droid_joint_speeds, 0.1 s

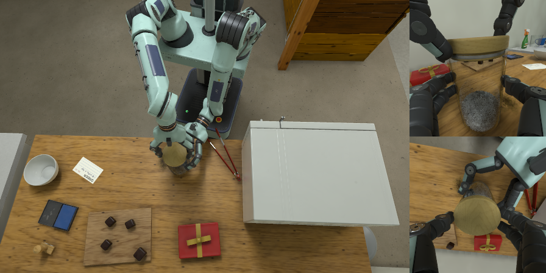R joints -28 59 4 47 -49 84 -99, 748 85 1083, 23 8 -97, -34 94 0, 90, tips 0 -59 177, 15 53 178, -15 54 178. L joints -22 51 -22 122 13 -80 112, 745 88 994, 94 -29 -17, -29 -96 0, 92, tips 0 59 177, 15 -55 178, -15 -55 178. Torso joints 520. Camera 978 298 1975, -35 -12 -93, -29 96 -2

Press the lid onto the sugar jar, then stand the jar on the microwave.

[0.00, 0.00, 0.00, 0.00, 0.00, 0.00, 0.00, 0.51, 0.000, 0.000, 0.000, 0.000, 0.000, 0.000, 0.000, 0.000, 0.000, 0.00, 0.00, 0.00, 0.00, 0.00, 0.00, 0.00, 0.49, 0.000, 0.000, 0.000, 0.000, 0.000, 0.000, 0.000, 0.000, 0.000, 0.000]
